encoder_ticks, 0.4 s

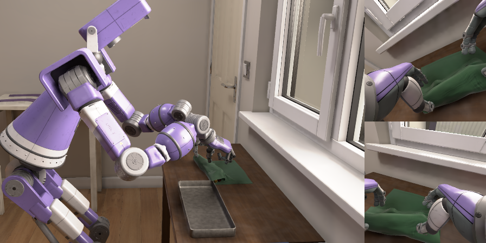R joints 60 22 -31 100 31 -71 45, 583 -55 78, 1 41 -91, 100 -1 0, 50, tips 15 15 124, 24 79 126, 6 79 125, -10 40 66. L joints 61 14 -40 103 -1 -99 57, 548 83 55, 0 -1 -100, -94 -34 0, 50, tips 15 -15 124, 24 -79 125, 6 -79 125, -10 -40 66. Torso joints 392. Base. Camera 270 -1420 584, 12 96 -25, 99 -11 3
2735,2298,1692,3184,2397,1240,2555,50,15,15,124,24,79,126,6,79,125,-10,40,66,2738,2210,1593,3224,2042,926,2697,50,15,-15,124,24,-79,125,6,-79,125,-10,-40,66,392,0,0,2048

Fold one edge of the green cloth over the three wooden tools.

2736,2298,1692,3183,2397,1240,2555,50,15,14,124,23,79,126,6,79,125,-10,40,66,2735,2201,1583,3211,2024,927,2708,50,15,-14,124,23,-80,125,6,-80,125,-10,-40,66,392,0,0,2048
